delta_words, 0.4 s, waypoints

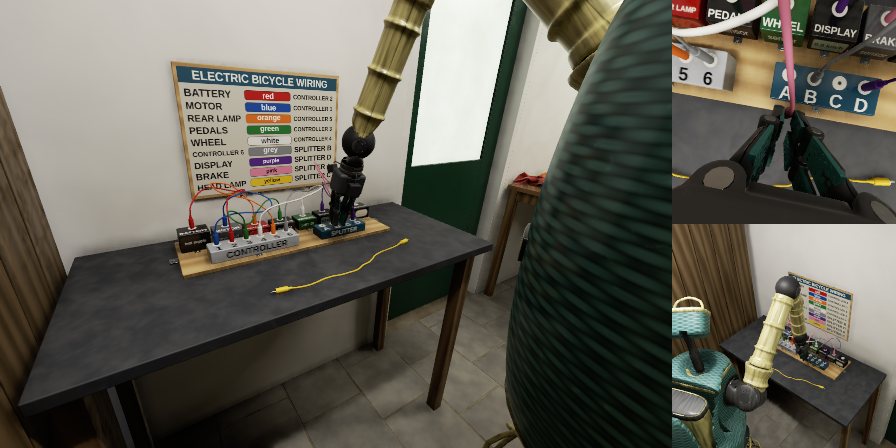R 15 311 834, -20 96 17, 90 11 43, 12. Base. Camera 408, 1 37 93, 100 -3 0

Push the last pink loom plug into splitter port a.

R left 20 down 6 away 26 tipaway 11 ccw 5 tipleft 1 close 12 B500500500
